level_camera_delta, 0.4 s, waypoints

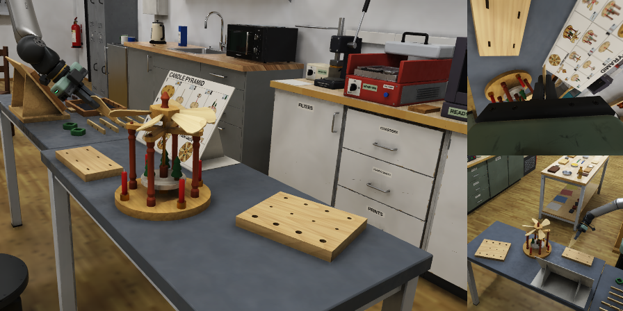R -399 281 1296, 69 69 23, 25 -52 82, 3. Base. Camera 494, 2 31 95, 100 -5 0

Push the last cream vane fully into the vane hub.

R555482457515535465497 B500500500
